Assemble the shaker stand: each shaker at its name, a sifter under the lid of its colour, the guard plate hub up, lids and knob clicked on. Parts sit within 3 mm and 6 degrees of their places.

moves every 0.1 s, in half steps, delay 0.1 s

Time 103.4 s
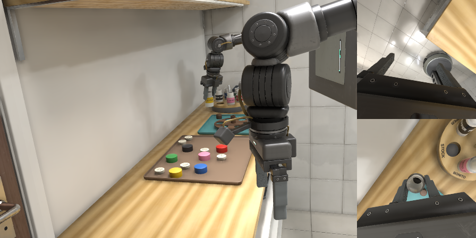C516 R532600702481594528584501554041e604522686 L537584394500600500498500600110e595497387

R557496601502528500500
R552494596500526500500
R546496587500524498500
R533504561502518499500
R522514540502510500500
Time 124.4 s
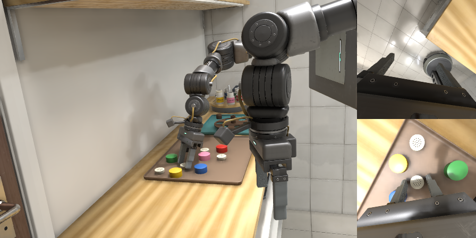C516 R494623535469594485456500590049e540534596 L536584394500600500498500600110e595497387

R500500500500500500460
R500500500500500500460
R501500502500500500490
R501500502500500500490
R500500500500500500490
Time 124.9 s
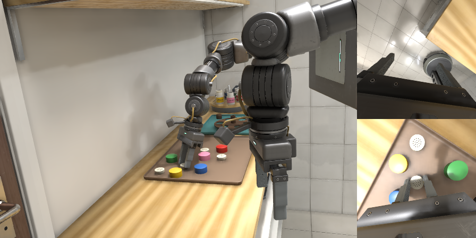C516 R494623535469594485456500590034e540534596 L536584394500600500498500600110e595497387

R500500500
hold
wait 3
R501480502
R503462507
R505456524500504500500
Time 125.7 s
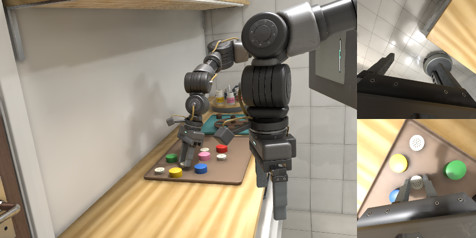C516 R494621535469594485456500590034e540534597 L536584394500600500498500600110e595497387

R510464547500508500500e501472549
R516474580500512500500e503472575
R521480603500516498500
R525486615500518498500
R524482618500520500500
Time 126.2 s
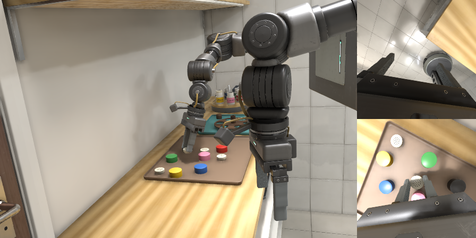C516 R498613552468594488465500594034e541527611 L536584394500600500498500600110e595498387

R526486617500520500500e528484599
R526486617500518500500
R526486617500518498500
R524484616500520498500
R524484616500520498500e550484587
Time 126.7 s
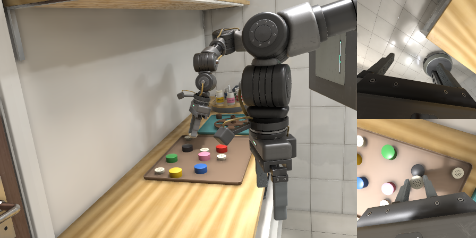C516 R504609582466594493481500598034e549524638 L536584394500600500498500600110e595497387

R526486617500518500500e557486589
R526486617500518500500e561488584
R526486617500520500500
R524484616500520500500
R524484616500518500500
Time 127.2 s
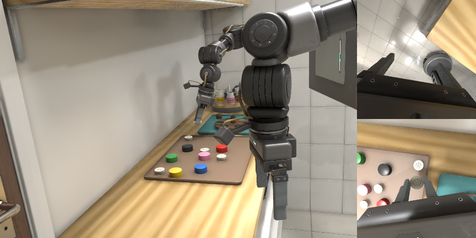C516 R511605613465594499498500600034e564521660 L536584394500600500498500600110e595497387

R527484615500518500500
R527484615500520500500e575496558
R526484617500520498500e574494552
R526484617502518499500e572498545
R526486617502518500500e574500542
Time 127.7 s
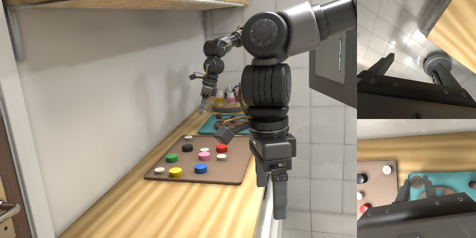C516 R517601643466594505515501599034e583521677 L536584394500600500498500600110e595497387

R527486615500520500500
R524484616500520500500
R525484615500518500500
R526486617502520500500
R526484617502520500500
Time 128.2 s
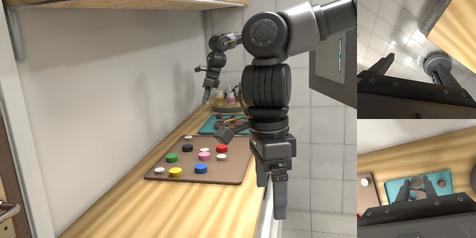C516 R524597673467594510531501595034e601522685 L536584394500600500498500600110e595497387

R526484617500520500500
R526484617500518500500
R527484615502518500500
R527486615502520500500
R527484615502520500500
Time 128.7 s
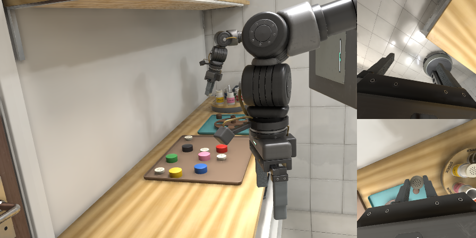C516 R531593703469594515546501589034e612523689 L536584394500600500498500600110e595497387

R525484615502520500500
R522486608502518499500e487488495
R523488598502516499500e479486493
R532492585502516500500
R544498576502516500500
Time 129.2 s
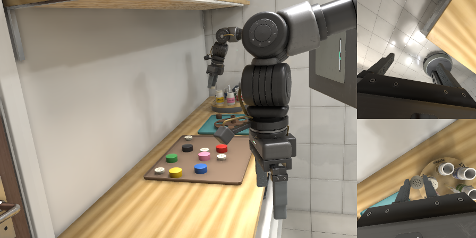C516 R538590730473594520560501580034e611522689 L536584394500600500498500600110e595497387

R562498576502516500500
R576498579500518500500
R580500578500518500500
R572502572500516498500
R558508559502514499500
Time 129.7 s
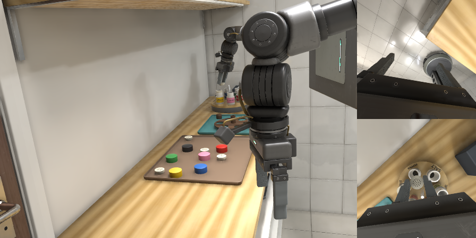C516 R556590750475594524571501570034e613522689 L537584395500600500498500600110e595497387

R540514540502510499500
R522520521
R508522508
R501518502
R502510500
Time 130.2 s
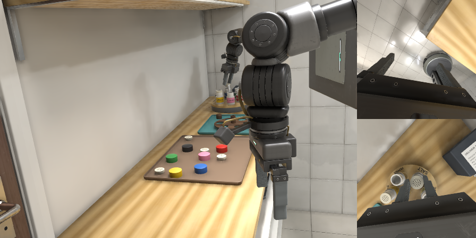C516 R563594757478594526575500566034e612524689 L537584394500600500498500600110e595497387

R500504500
R500502500
R500502500
hold
hold
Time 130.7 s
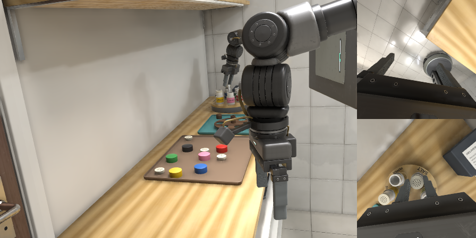C516 R563596757478594526575500566034e612524689 L536584394500600500498500600110e595497387

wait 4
R498502500
R498504500
R500506498
R502508499
R502510500
R500510500
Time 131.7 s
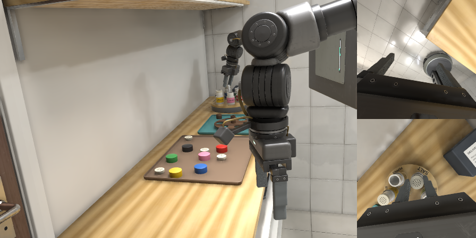C516 R563597757478594526575500566034e612525689 L536584394500600500498500600110e595497387

R498508500
R500506500
hold
hold
hold
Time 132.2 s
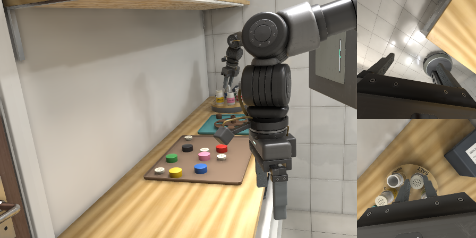C516 R563599757478594526575500566034e612526689 L536584394500600500498500600110e595497387

R500502500500500500510
hold
hold
hold
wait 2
R499480498
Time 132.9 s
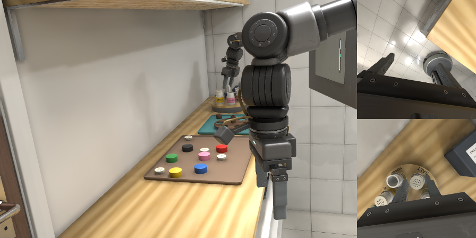C516 R563599757478594526575500566044e612526689 L536584395500600500498500600110e595497387

R496464493500500502505
R485462478500496500500
R470472460500492500500
R449486437500488500500
R435496419500486500500
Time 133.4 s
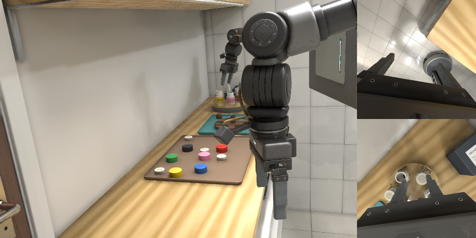C516 R560592753476594525573500568049e615524690 L537584394500600500498500600110e595497387

R427498409500482500500
R427500407498482500500
R428500405498482500500e477490495
R427502407498482500500e469488491
R428506405498482500500e465490490
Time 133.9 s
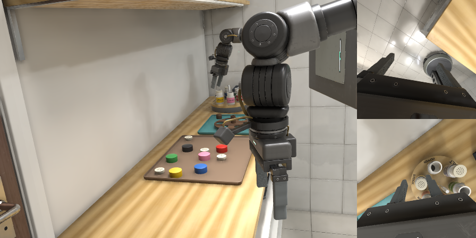C516 R542592731474594522563500578049e614523689 L536584394500600500498500600110e595497387

R430510404500482502500e463494489
R435510401500482502500
R441510400498482500500
R441510400498482500500
R440512398500482500500
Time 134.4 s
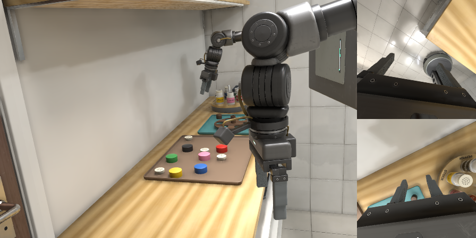C516 R525594706470594517550500587049e605521687 L536584394500600500498500600110e595497387

R441512398500482500500
R443510401500482500500
R443510399498482500500
R446512397498482500500e444492468
R451512394500482502500
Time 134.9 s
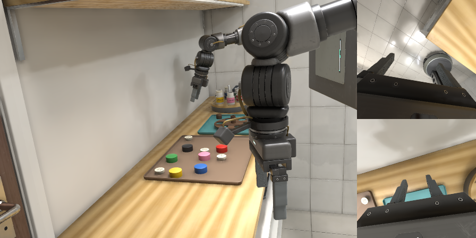C516 R509597680468594512535500594049e590521681 L536584394500600500498500600110e595497387

R451510392500482502500
R455510393500482500500
R455510391500482500500
R457512392500482500500e438500449
R457512392498482500500e439500445
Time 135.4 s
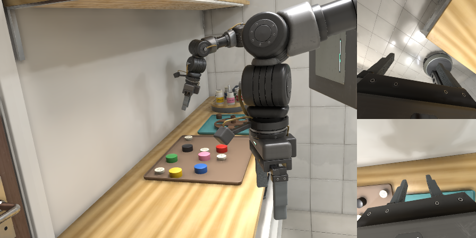C516 R497600652466594507520500598049e575521670 L536584394500600500498500600110e595497387

R459510392500482500500e442498441
R464512391500484500500
R467510388500482500500
R469510386500482500500
R471512386500482500500
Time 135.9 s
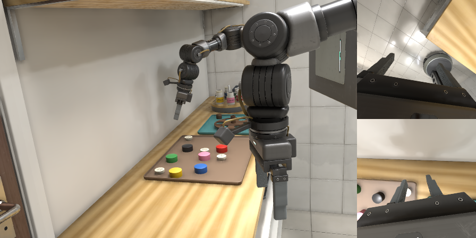C516 R487603624466594502505500600049e559521655 L536584394500600500498500600110e595497387

R473512387500482502500e454502426
R473510387498482501500
R473510385498482500500
R477512388500484500500
R478512384500482500500
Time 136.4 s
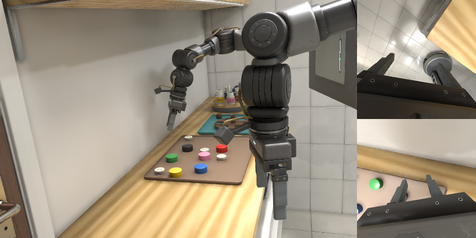C516 R479606595466594496489500599049e548523635 L536584394500600500498500600110e595497387

R482510385500482502500
R484510383500482502500e477506406
R487510386500484500500
R488510382500482500500
R490512383500482500500
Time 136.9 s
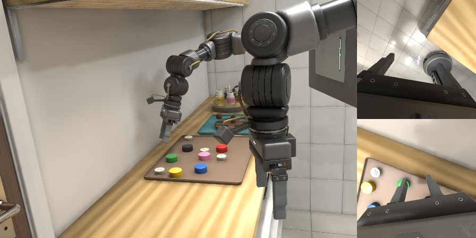C516 R474609565467594491473500596049e540526611 L536584394500600500498500600110e594496387

R490510385500482502500
R491510389500484502500
R492510402500486502500
R493516422500488500500
R496522446500492500500
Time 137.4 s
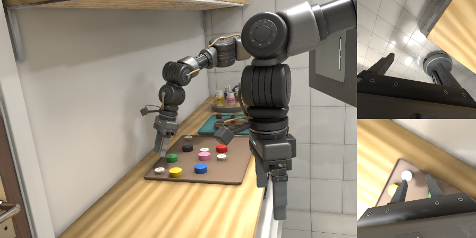C516 R472612536469594486459500591049e541531582 L536584394500600500498500600110e594496387

R496524472e512518456
R498522489e506514483
R500516502
R500508500
hold
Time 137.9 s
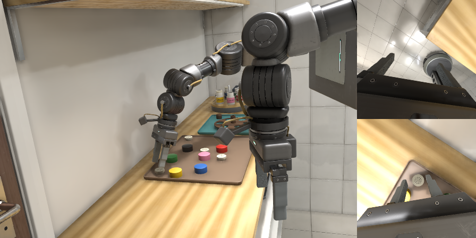C516 R471617529469594485456500590049e543535570 L536584394500600500498500600110e595497387

hold
R500500500
hold
hold
hold
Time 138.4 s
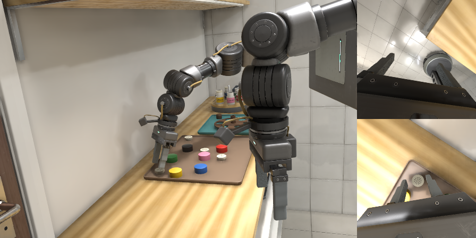C516 R471618529469594485456500590049e544536570 L536584394500600500498500600110e595497387

R500508502
R500518502
R500524502500498500500
R498520501
R498514501
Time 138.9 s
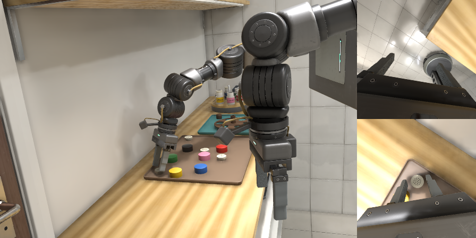C516 R471621529470594484455500590049e544538569 L536584394500600500498500600110e595497387

R500508502
hold
hold
hold
R500500500500500500460
R500500500500500500460
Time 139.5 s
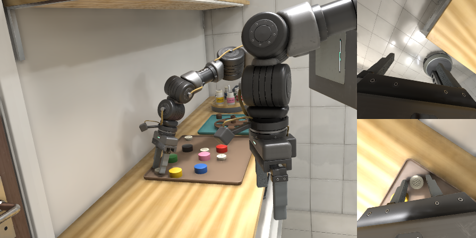C516 R471623529469594484455500590049e545540568 L536584394500600500498500600110e595497387

R500500500500500500460
R500498500500500500460
R500500500500500500490
R500500500500500500490
R502500500500500500490
hold
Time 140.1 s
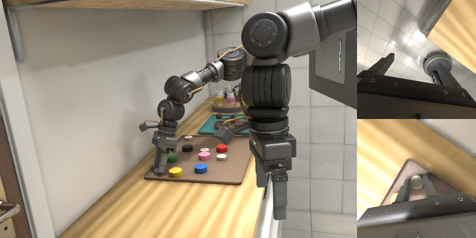C516 R471623529469594485455500590034e545540567 L536584394500600500498500600110e595497387

hold
hold
hold
hold
R500480502
R502462509
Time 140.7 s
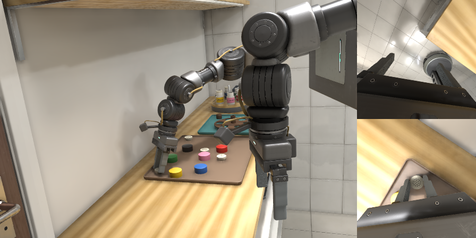C516 R471623529470594485455500590034e545540568 L536584394500600500498500600110e595497387

R505456530500504500500
R513464552500508500500
R520470583500510500500
R525476606500512500500e486472639
R528482617499512498500e497474637
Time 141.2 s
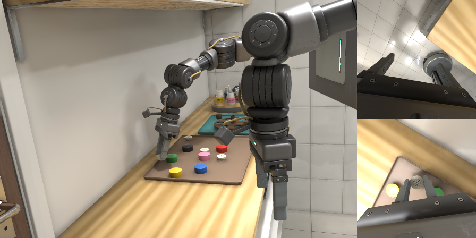C516 R474613542468594487461499592034e540531587 L536584394500600500498500600110e595497387

R530486620499514498500e507478629
R530486618500514498500
R528488617500514498500
R528486617500514500500
R532486618500514500500e534486602
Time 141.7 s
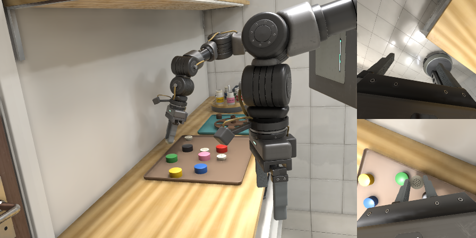C516 R481609572467594490472500596034e542527619 L536584394500600500498500600110e595497387

R533486616500516500500e537486597
R535486615500514498500e542486592
R533486614500514498500e546488587
R535486617500514500500e553488588
R535488615500514500500
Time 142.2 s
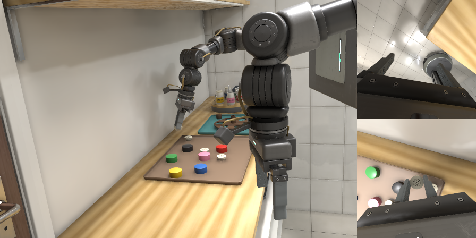C516 R489606602466594495485500599034e553523645 L536584394500600500498500600110e595497387

R535486615500514500500
R535484613500514500500
R538486611500514498500
R539486614500514498500e568490563
R539486614500514500500e570488559
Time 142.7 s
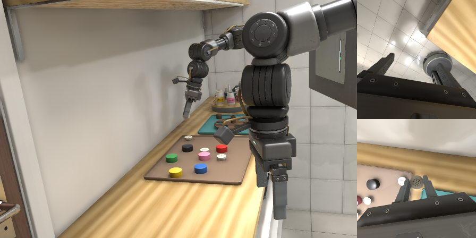C516 R499602631466594499497500600034e569522665 L536584394500600500498500600110e595497387

R539486614500514500500
R542486612500514500500
R541486614500516500500
R541486614500516500500
R542486612500514500500
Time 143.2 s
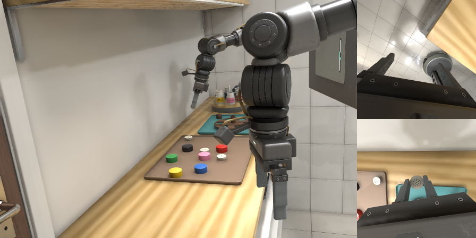C516 R509598660466594503510501599034e587521679 L536584394500600500498500600110e595497387

R544486611500514500500
R546484611502514500500
R547484609502514499500
R546486611500516498500
R544486611500516500500
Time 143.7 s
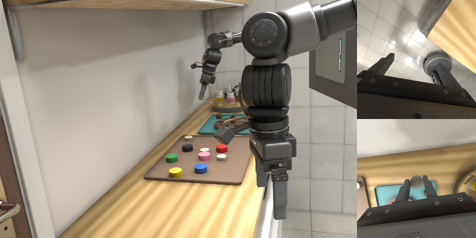C516 R521595689467594507522500597034e603522686 L537584394500600500498500600110e595497387

R547486609502514500500
R548486610502514500500
R548486610500514500500
R550486610500514500500
R551490608502514500500
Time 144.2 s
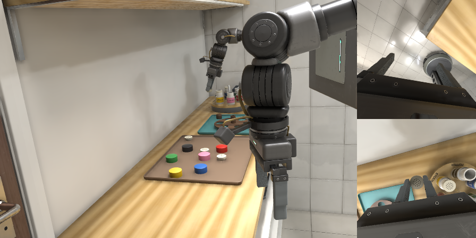C516 R534591718468594511535501594034e612523689 L537584394500600500498500600110e595497387

R549492606502516499500e497490497
R548496602502514499500
R542498594502512500500
R535508578500510500500
R524514555502508499500
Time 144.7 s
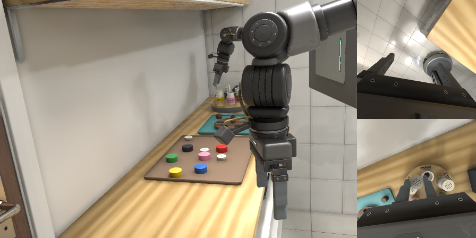C516 R546590743469594515545501589034e609522688 L537584394500600500498500600110e595497387

R514520530502506499500
R505522513
R501518504
R500512500
hold
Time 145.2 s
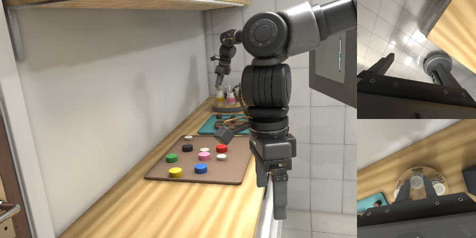C516 R549595749470594516548500588034e602524686 L537584394500600500498500600110e595497387

R498502500
hold
hold
hold
R502500500
hold
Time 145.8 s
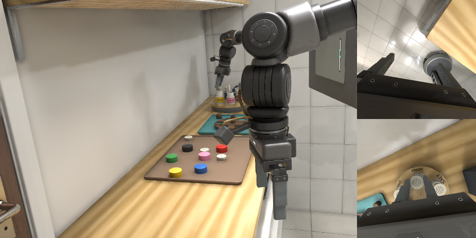C516 R549595749470594516548500588034e602524686 L536584394500600500498500600110e595497387

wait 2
R500502500
R500506500
R500508500
R500508500
R502510500
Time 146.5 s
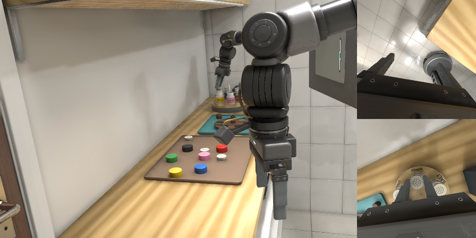C516 R549596749470594516548500588034e602524686 L536584394500600500498500600110e595497387

R500510500
R500508498
R500506498
hold
hold
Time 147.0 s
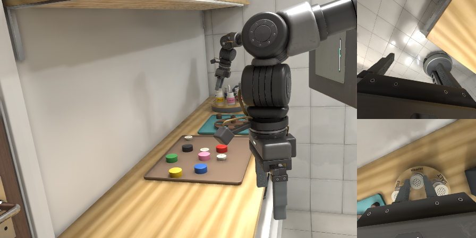C516 R549599749470594516548500588034e603526686 L536584394500600500498500600110e595497387

R502502500500500500510
hold
hold
hold
hold
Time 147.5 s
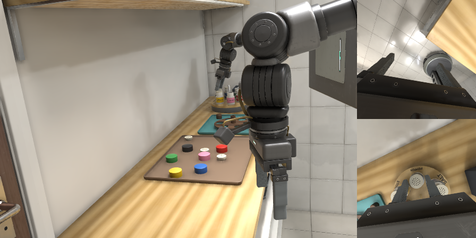C516 R549599749470594516548500588044e603526686 L536584394500600500498500600110e595497387

hold
R499480498
R497464493500498500505
R492462473500496500500
R483472449500494500500
R471484419500490500500
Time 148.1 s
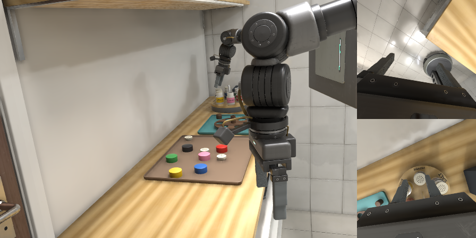C516 R547593746469594516547500588049e606523687 L536584394500600500498500600110e594497387

R464494399500488500500
R460502390500488500500
R457508385498488500500
R457512385498484500500
R459516386498482500500
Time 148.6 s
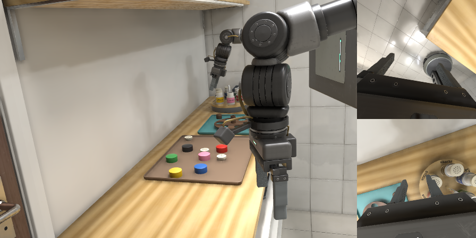C516 R538592719468594513538500593049e617524690 L537584394500600500498500600110e595497387

R458520388498482500500e481496495 Le502500500
R458522388498484500500e471492493
R458520388498486500500
R461524386498486500500
R459522386498484500500
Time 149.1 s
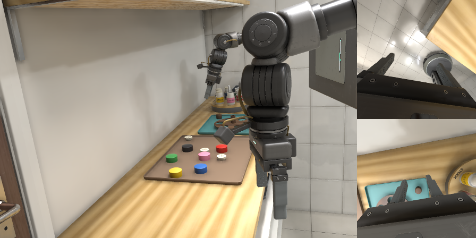C516 R527597691467594509524500597049e611524689 L536584394500600500498500600110e595497387

R458520388500484500500
R458520388500486502500
R460522390498486500500e436494473
R460522388498486500500
R458520388500484500500
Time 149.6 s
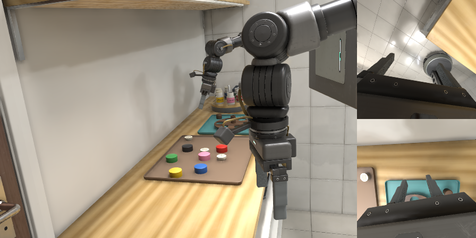C516 R517603662466594504511500599049e596523684 L536584394500600500498500600110e595497387

R461522386500484500500
R460520388500486500500
R460520388498486500500e424502446
R460520390498486501500e423502441
R461520394500486502500
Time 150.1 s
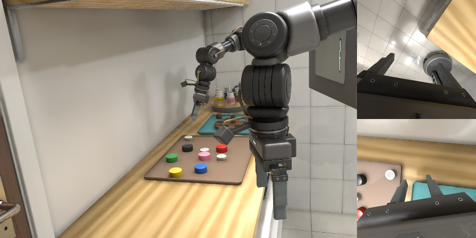C516 R506609633466594499499500600049e576524672 L536584394500600500498500600110e595497387

R464518399500486500500
R473522422500490500500
R480526444500492500500
R490528471
R496522489
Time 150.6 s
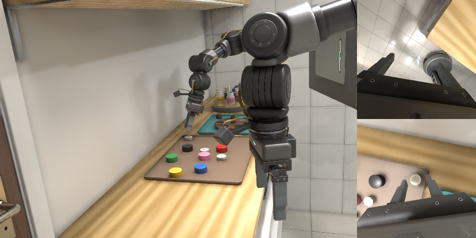C516 R498615612466594496489500599049e562527658 L536584394500600500498500600110e595497387

R500516498
R500510500
hold
hold
hold
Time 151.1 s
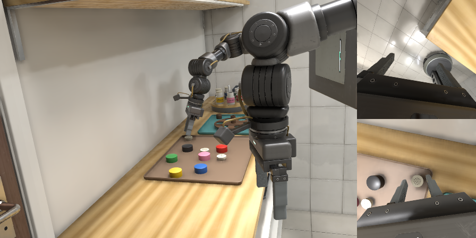C516 R498618612466594496489500599049e560530656 L536584394500600500498500600110e595497387

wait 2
R502510500
R502520500
R500524498
R500520498
R500514500
